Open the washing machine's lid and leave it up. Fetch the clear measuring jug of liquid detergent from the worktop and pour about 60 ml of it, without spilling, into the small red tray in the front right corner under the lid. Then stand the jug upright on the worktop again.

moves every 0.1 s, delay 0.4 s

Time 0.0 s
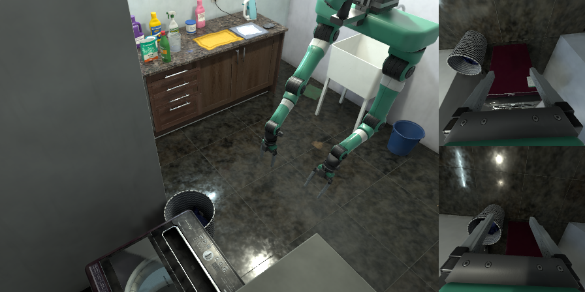C544 R569823550500600500557500418080e598719583 L622822496461588473557500418080e692743545

hold
L498499498499500500500
R498501500499499501500e498497498 L496497495497501501500
R496502500499498502500e497496498 L491492488494503501500
R493503499498497503500e497498500 L486487481489505502500
R490504499497495504500e502506506 L479480472484508503500
R487504498496493505500e508516514 L471472465478511504500
R485504499495491507500e512522520 L463462458472514505500
R482504499494490509500e514523521 L456451453466516505500
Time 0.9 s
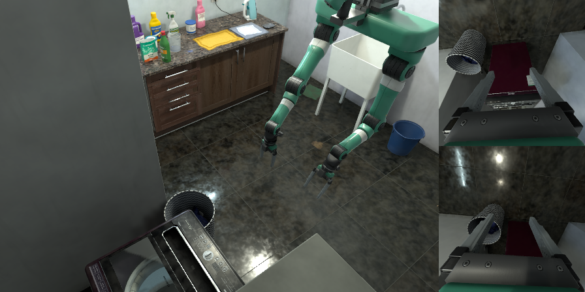C544 R569823550499600499558500418080e597718583 L621821495460587471556498417080e692743545

R479503500494488511500e514522522 L448439453461519505500
R477502501494487513500e514522523 L442428455457522505500
R477500502494486514500 L438420463454523505500
R478497503494486515500 L438415472452524504500
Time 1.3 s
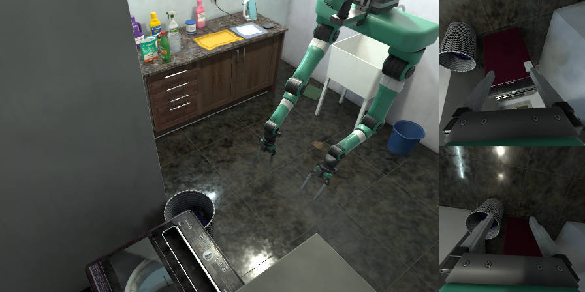C544 R566824550495600496562500422080e599721586 L614815486454580460549485414080e689743543

R478494504495487515500 L438413484451524504500
R479492505496487516500 L439412495451524503500
R481490506496487516500 L441413507451524502500
R482487508497487517500 L444417518451524502500
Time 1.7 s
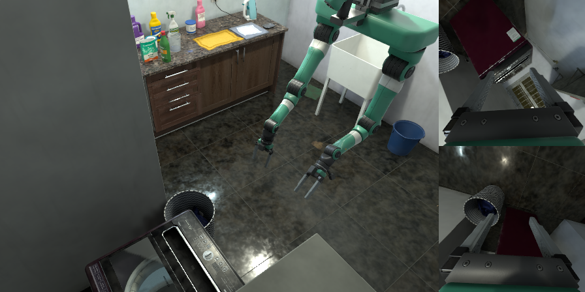C544 R559825550483598487573503432080e603728593 L596792470438552441530446421080e683743539

R483484509498487517500 L448422528450524501500
R484481510499487518500 L451427536450524501500
R486479511499488518500 L455435544451524500500
R487477513500488518500 L458442551451524500500
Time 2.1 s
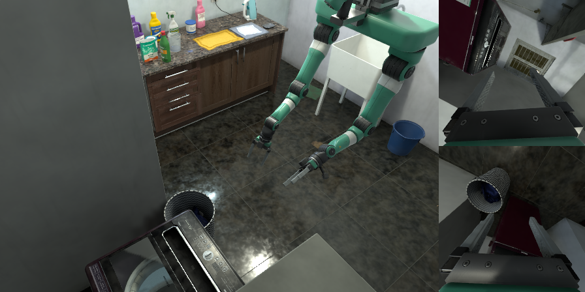C544 R552823551470593478581513443080e608734601 L576765466421517441515412455080e675741534

R489474514500489518500 L463452556451524499500
R490471514501489519500 L467461560452524499500
R492469515502490519500 L472472561452523498500
R493466516503490520500 L476481562453524498500
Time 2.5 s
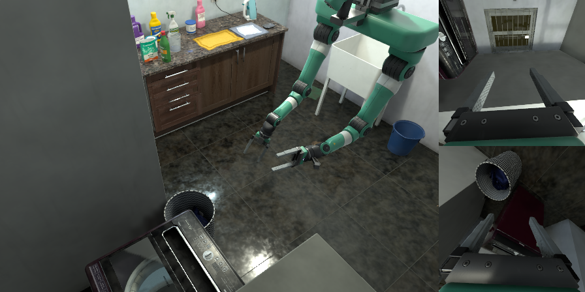C544 R547817554457585471585528454080e615739609 L559741476408490462509400504080e668739530

R495464517503491520500 L481490560453524497500
R496462518504491520500 L486498558454524497500
R498460519504492520500 L491507553455524496500
R500457519505492520500 L496514549456524495500
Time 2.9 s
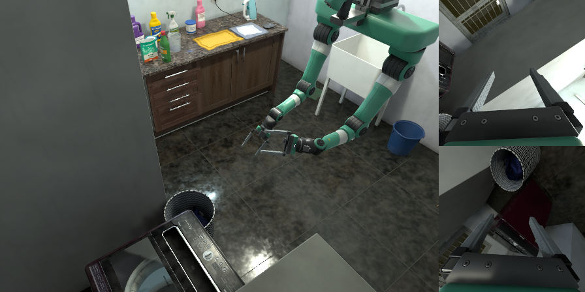C544 R543809558444575465582545465080e622742616 L548727494402480496514416552080e661735527

R501455520506493520500 L500520542457525494500
R503453520506493521500 L505525535457525493500
R505451521507494521500 L509529527459525492500
R506449522507495521500 L514531520460525491500
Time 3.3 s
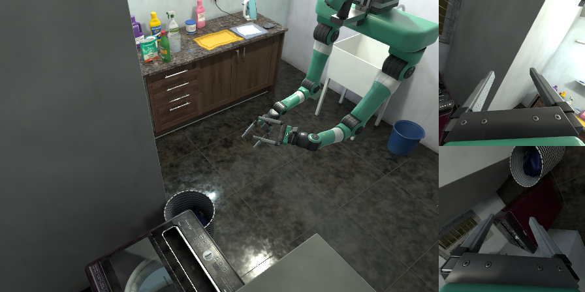C544 R542798563434565462575561474080e631743624 L542724511404488525527446580080e655731523

R508447523508496521500 L518532512462524490500
R509445522508496521500 L522532504463524488500
R511445522508497520500 L525530497465523487500
R511446521508497520500 L527526491468522487500
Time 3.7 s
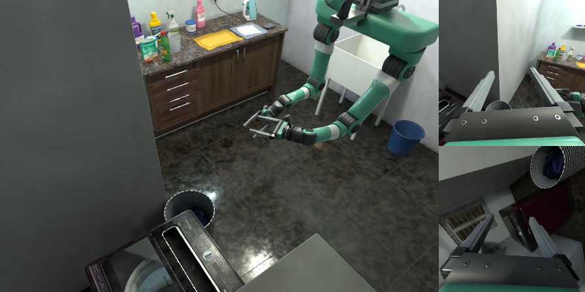C544 R543782570423550459559579485080e640743630 L543732525416517552550489586080e648726521

R511451519508498518500 L527521487473519487500
R511456517507499516500 L525517485477516488500
R510463515506499513500 L522512485482513489500
R508469512505500511500 L519508487485511490500
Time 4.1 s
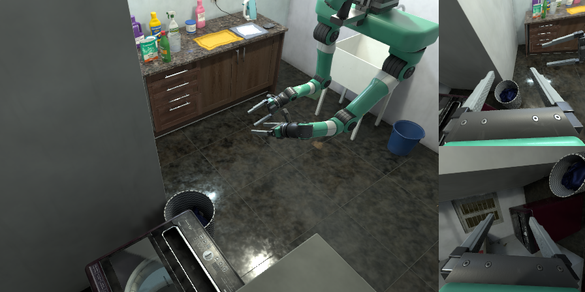C544 R545765578416535459540591495080e649741636 L549742528435549558571514569080e642720518

R506476509503500508500 L514505489489508492500
R504483506502500506500 L510503492492505495500
R503489504 L506502495496503497500
hold
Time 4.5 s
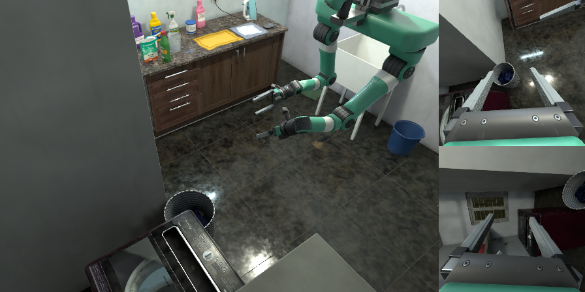C544 R549750583411523460523597503080e656739639 L557748524454572552585519549080e638715517

hold
hold
hold
R500501500 L500501500
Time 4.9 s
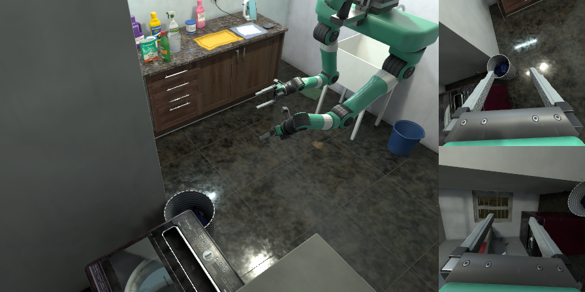C544 R551744585410517460516598506080e659737641 L561750521463580547590518541080e636712517

R500504500e499504500 L500504500e500504500
R500509500e499509500 L500509500e500509500
R500515500e499515500 L500514500e500515500
R500520500e499520500 L500519500e500520500
R500524500e499524500 L500524500e500524500
R500529500e500527500 L500529500e500527501
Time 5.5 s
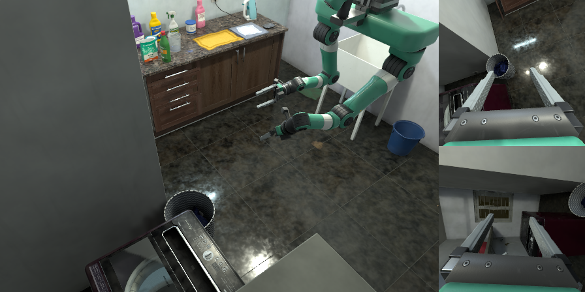C544 R551744586410516460515599506080e660737641 L561750521464580547590517540080e636712516

R500534500e500528500 L500534500e501529501
R500534500e500528500 L500534500e501530501
R500532500e500528500 L500532500e500529501
R500529500e500528500 L500529500e500528501
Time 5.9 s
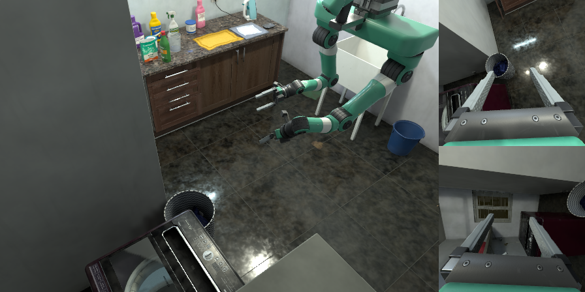C544 R551748586410517460515599506080e660743641 L561755521464580547590517540080e636718516

R500528500e499528500 L500528500e500528501
R500527500e499528500 L500527500e500528500
R500527500e499528500 L500527500e500528500
R500526500e499528500 L500527500e500528500
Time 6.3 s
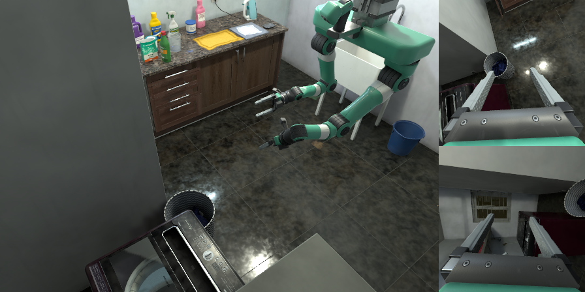C544 R551760586410516460515599506080e660752641 L561766521464580547590517540080e636727517

R500528500e500528500 L500528500e500528500
R500528500e500528500 L500528500e500528500
R500528500e500528500 L500527500e500528500
R500528500e500528500 L500528500e500528500
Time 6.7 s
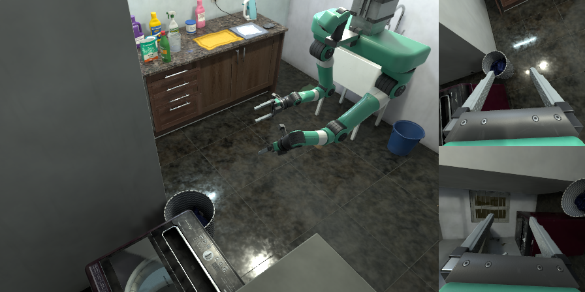C544 R551769586410517460515599506080e660761641 L561775521464580547590517540080e636736517

R500528500e500528500 L500528500e500528500
R500527500e499528500 L500528500e500528500
R500528500e500528500 L500528500e500528500
R500528500e500528500 L500528500e500528500
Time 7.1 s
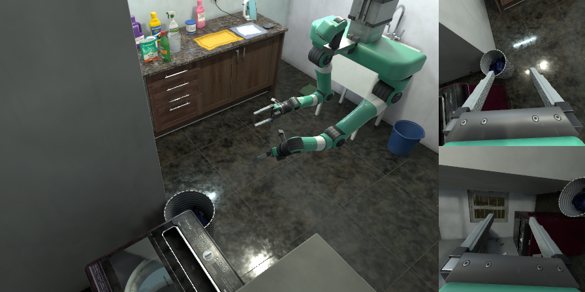C544 R551778586410516460515599506080e660770641 L561784521464580547590517540080e636745517

R500527500e500528500 L500527500e499528500
R500527500e500528500 L500527500e499528500
R500528500e500528500 L500527500e500528500
R500528500e500528500 L500528500e500528500
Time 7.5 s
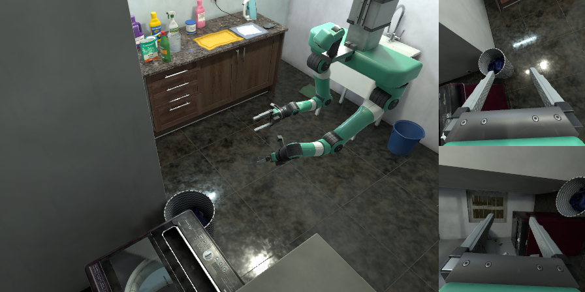C544 R551786586410516460515599506080e660779641 L561793521464580547590517540080e636754517

R500528500e500528500 L500528500e500528500
R500528500e500528500 L500529500e500528500
R500528500e500528500 L500529500e500528500
R500528500e500528500 L500528500e500528500
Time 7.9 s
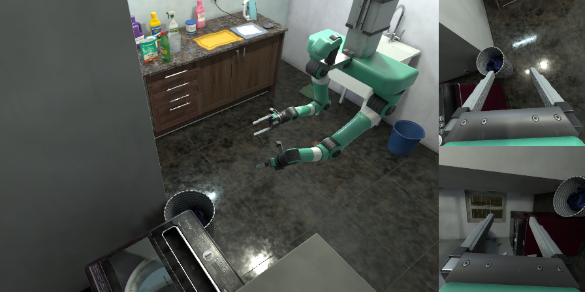C544 R551795586410516460515599506080e660788641 L561802521464580547590517540080e636763517

R500528500e500528500 L500527500e500528500
R500527500e500528500 L500527500e499528500
R500526500e499528500 L500526500e499528500
R500524500e499528500 L500524500e499527500
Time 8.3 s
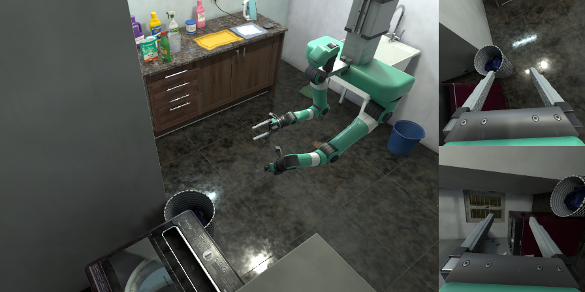C544 R551804586410516460515599506080e660796641 L561811521464580547590517540080e636772517

R500520500e499527500 L500520500e499525500
R500516500e499521500 L500515500e499519500
R500510500 L500510500
L500505500
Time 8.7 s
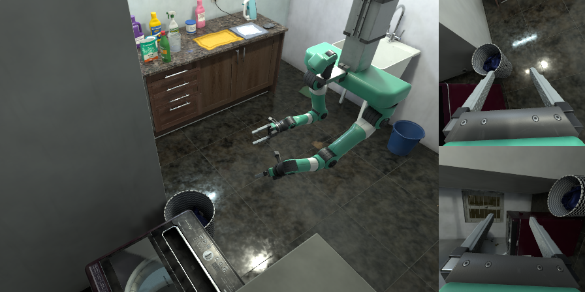C544 R551813586410516460515599506080e660805641 L561819521464580547590517540080e636781517

hold
hold
R500501500
hold
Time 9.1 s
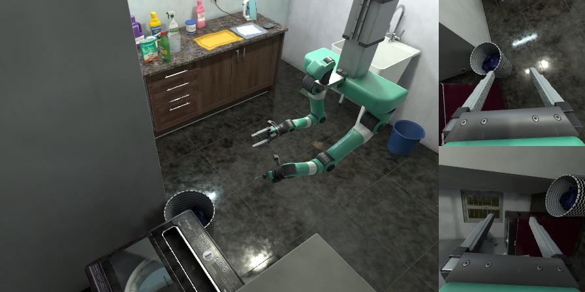C544 R551819586410517460515599506080e660813641 L561825521464580547590517540080e636787516

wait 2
B504501501
B510503502
B518506504
B526508505
B533510507
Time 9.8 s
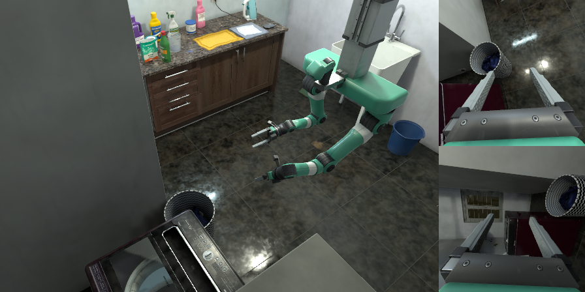C544 R551819586410517460515599506080e660813641 L561825521464580547590517540080e636788516

B539513508
B545515510
B551516511
B556518512
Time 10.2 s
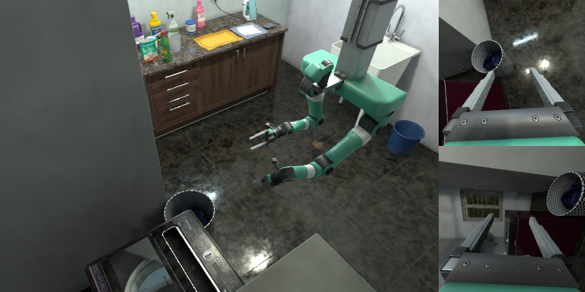C544 R547819579410517459515599507080e655813635 L558826514463580547590517541080e632788511

B561519512
B564520513
B566521514
B568522514
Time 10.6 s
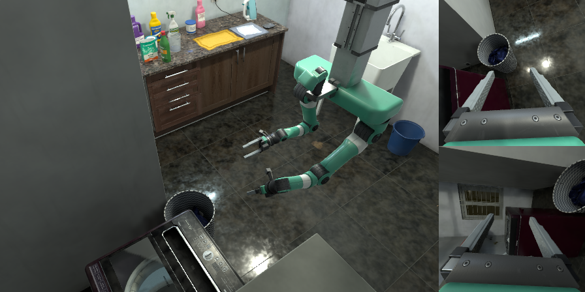C544 R535819560411517457515599507080e642813619 L548826496462580546588517543080e623788494

B569523514
B570523515
B569522515
B568522514
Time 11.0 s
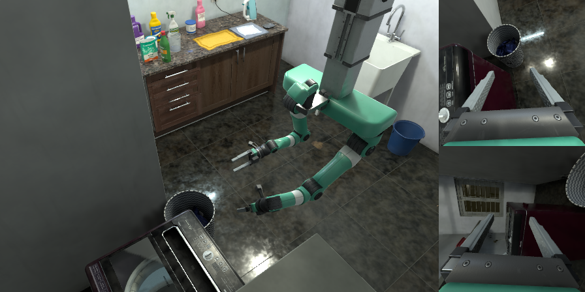C544 R519819533413516453515599508080e623813596 L534825469460580544587517547080e609788470

B565521513
B562520513
B558519513
B554517512
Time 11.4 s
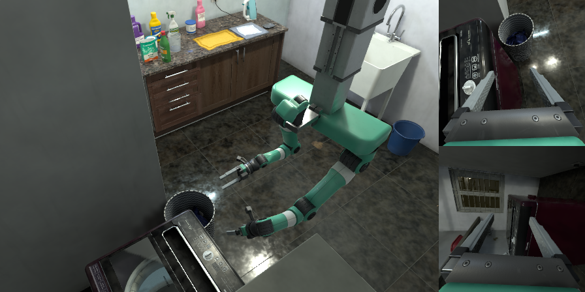C544 R503819502415516450514599508080e604813569 L521825438458580542585517550080e596788443

B549516510
B543514509
B537512508
B530509506
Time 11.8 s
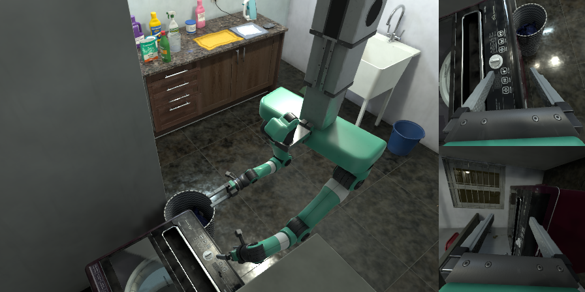C544 R489819473417516446514599509080e588813545 L510825410457580541583517554080e584788418

B523507504
B515505503
B508502502
hold
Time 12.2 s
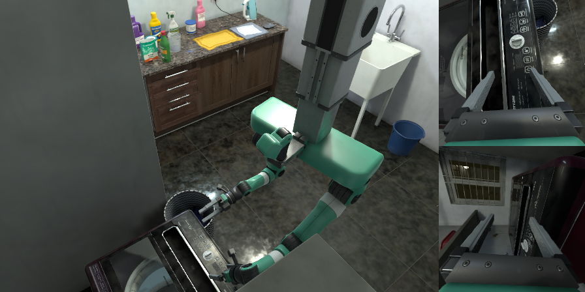C544 R480819452419516444514599509080e577813527 L503825390455580540581517556080e577788400

hold
hold
hold
hold
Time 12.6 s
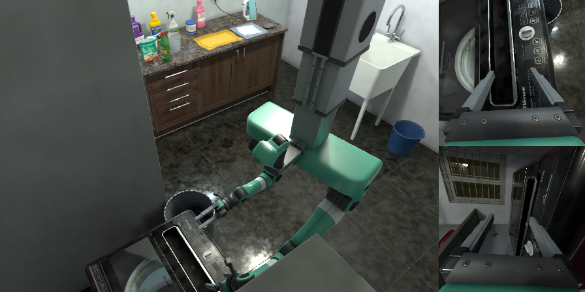C544 R477819444419516443514599509080e573813520 L500825382455580539581517557080e574788393

hold
L497507503502500498478
L493514506503500495460
L488520510504501493460
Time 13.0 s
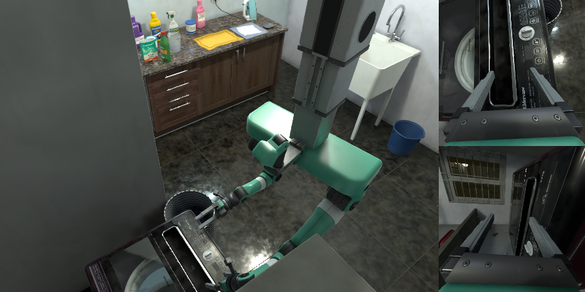C544 R477819445419517443514599509080e573813520 L500825383455580539580517557080e574788394

L487523511505501492460
L489523510504500493466
L493520507
L496518505
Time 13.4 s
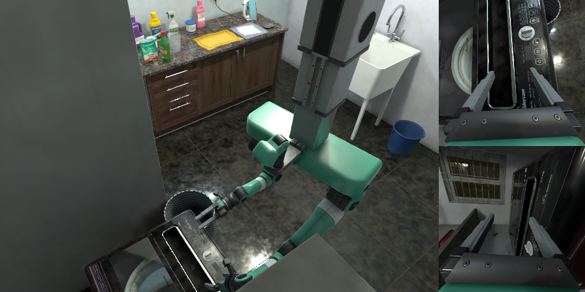C544 R477819445419517443514599509080e573813520 L499828384457581541581514557071e573787393

L497516503500500499500
hold
hold
L499504500
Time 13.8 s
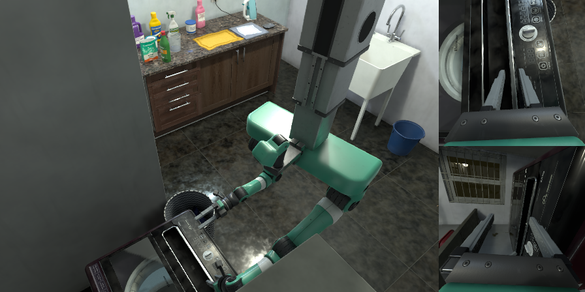C544 R477819445419516443514599509080e573813520 L495835387463582545582506557030e567778392

hold
hold
hold
hold
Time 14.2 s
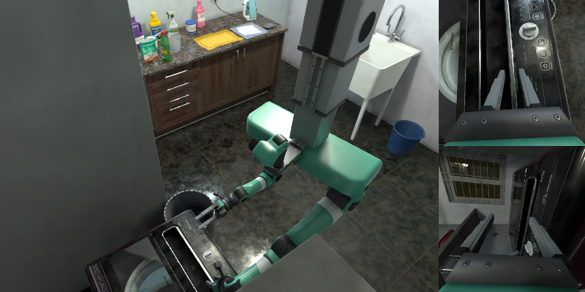C544 R477819445419516443514599509080e573813520 L495837388464582545582505557031e566775392

L499504500499500501469
hold
hold
hold
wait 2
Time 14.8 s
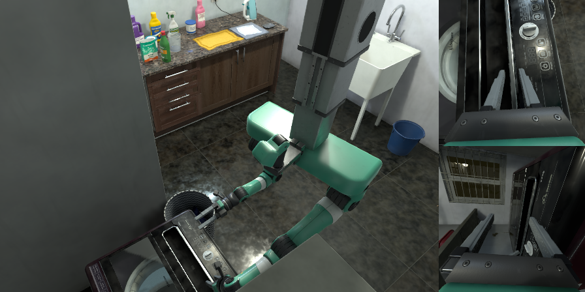C544 R477819445419517443514599509080e573813520 L495837388464582545582504557031e565774392

hold
hold
L499497500499500500500
L498490500
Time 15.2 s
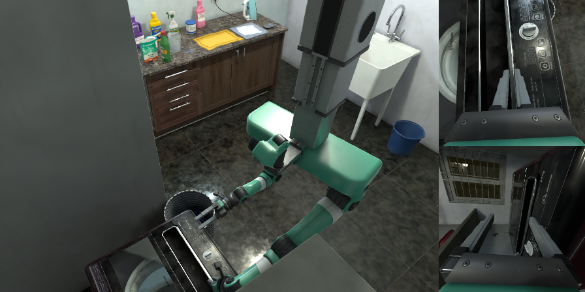C544 R477819445419517443514599509080e573813520 L495837388464582546582504557012e566774392

L498481499
R499500499 L497472499500500500500
R494500496 L496466498501500500500
R487500493 L495467498
R479500489 L495468497
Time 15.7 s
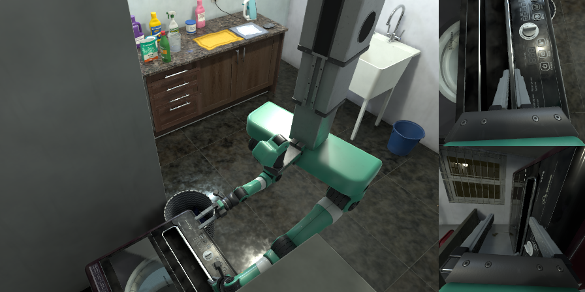C544 R477819445419517443514599509080e573813520 L495837388465582545582504557012e566775392

R474500485 L494468497500500501500
R471500483 L494470497500500501500
R470500483 L494474497
R470501482 L495481497500500501500
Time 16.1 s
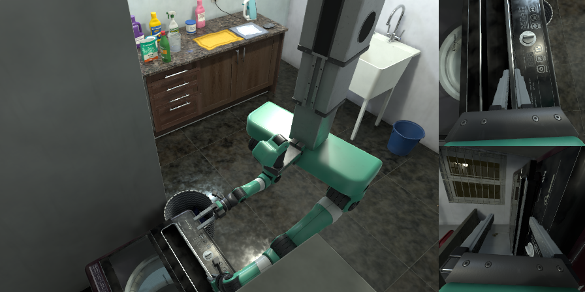C544 R475819443419516443514599509080e572814519 L494829387466582546582502557012e565773392

R470502482 L497484497
R472503483
R475502484
R482498488
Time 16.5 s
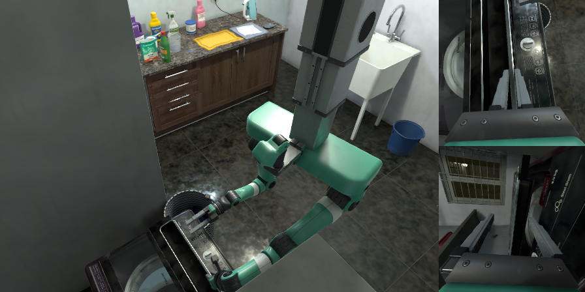C544 R466819438419516443514599509080e565817511 L493821387467582546582501557013e563768391

R489493492
R495493496
hold
L499497499
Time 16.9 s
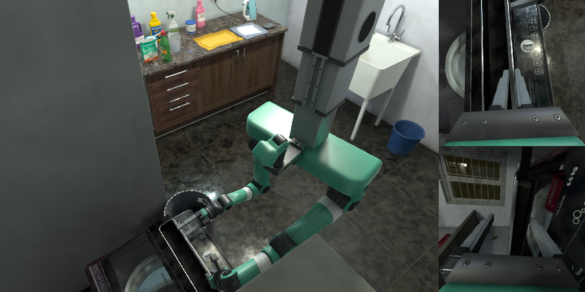C544 R458820433419516443514599509080e556819505 L493819386468582546582500557013e563766390

hold
hold
L499501500500500501519
hold
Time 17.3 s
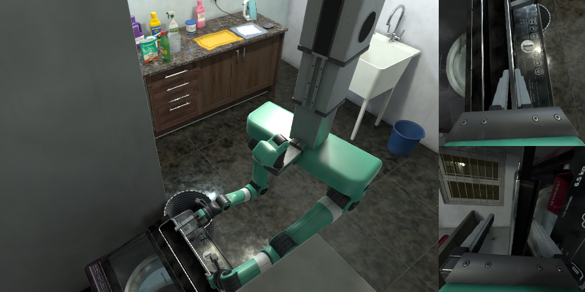C544 R456819431420518443515598510080e553819502 L493818386467582546582501557013e563766390

hold
hold
hold
hold
hold
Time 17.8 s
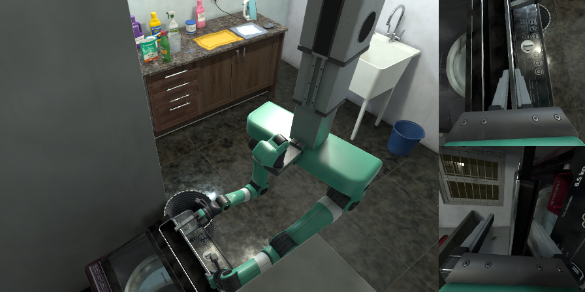C544 R456819431420518444515598511080e553819502 L493818386467582546582501557020e563766390

hold
L500496498
L503488496
L505484493500500503500
L507485491499500508500
L509491490498500513500
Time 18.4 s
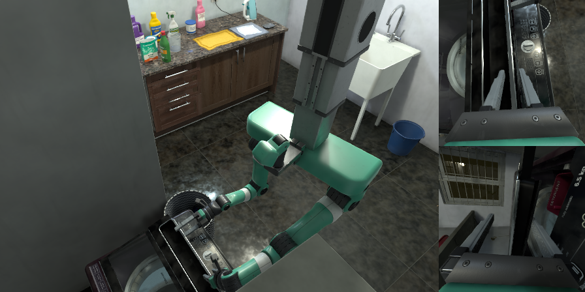C544 R456819431420518444515598510080e553819502 L493818386466582546582501557032e563767390

L510496490497500518500
R497490498498500503500 L513500491497500521500
R497481498497500505500 L516500494496500522500
R495466496495500508500 L520498499495501522500
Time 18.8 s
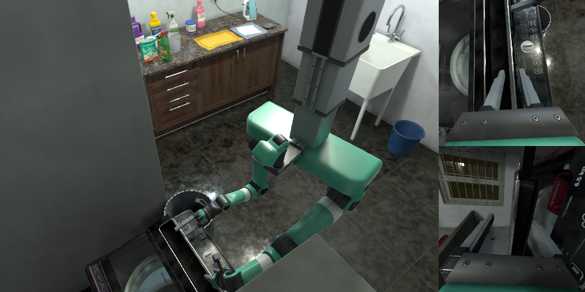C544 R456819431420518444515598510080e553819502 L494815385464581546582504557032e565770390

R492450495492500512500 L525494504494501522500
R488437492490500515500 L530491509493502522500
R483424489488500518500 L537491515493502521500
R478424485488500517500 L537486520492502521500
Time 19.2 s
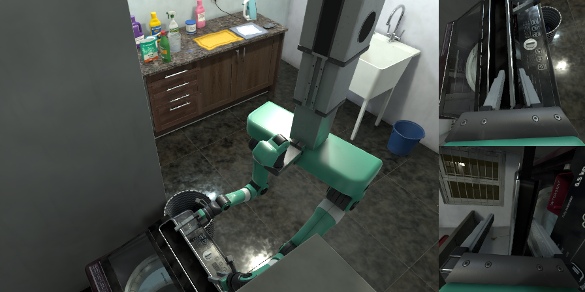C544 R456818431419518444514598510080e553819502 L499814382448574543579523557032e575786391

R475427483489500516500 L540481526492502521500
R471430480490500515500 L542486532493503518500
R468434478491500514500 L543497537496503513500
R464438476492500512500 L540512540501503507500
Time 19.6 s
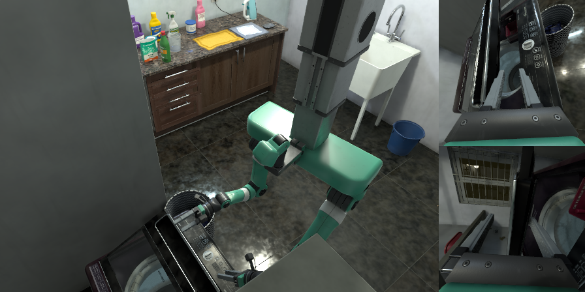C544 R454803430418505443504600503080e550819500 L508812384432562538571546553032e588801396

R461442474493500510500 L537526541506502500500
R459446472495500507500 L534535542510502495500
R456451470496500505500 L533539542512502493500
R454455469498500503500 L533538543512502492500
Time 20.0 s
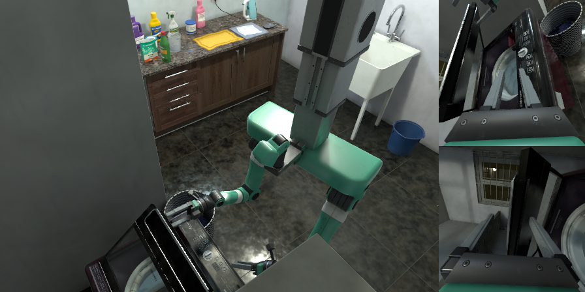C544 R446783425419487443490599493080e540818492 L521808394421550535561563547032e602812407

R453460468 L535536545513502491500
R451464467500500500500 L535532545512502491500
R450468466502500497500 L534528544512501491500
R449473465503500495500 L529522538510501493500
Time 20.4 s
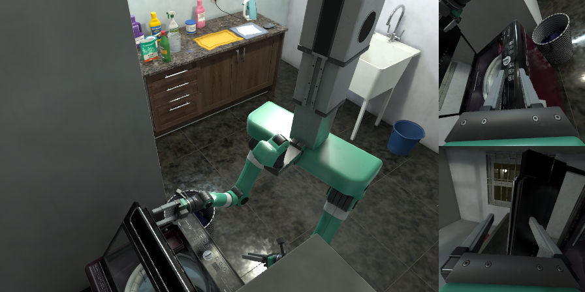C544 R434766417420478444482598487080e525812482 L533817407422548540563558551032e614818421

R448477465505500493500 L523517530508501494500
R448481465505500492500 L516511520505501496500
R450485466506500492500
R455489470505500492500 L503502505
